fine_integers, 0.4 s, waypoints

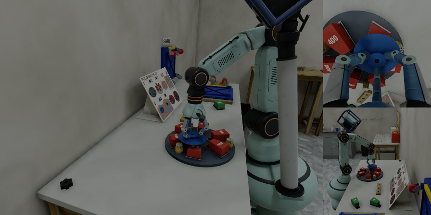R 261 149 95, 0 1 -100, 100 -2 0, 38, tips 0 -27 145, 23 13 145, -24 13 145. Base. Camera 152 868 499, 31 -88 -36, -94 -33 0
26111,14944,9540,-22364,-22025,-73,3754,0,-2698,14544,2285,1333,14498,-2355,1294,14540,0,0,0

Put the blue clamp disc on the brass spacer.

23965,8338,8989,-22406,-22056,57,2265,0,-822,13740,173,-34,13308,16,-41,13256,-12,20,0
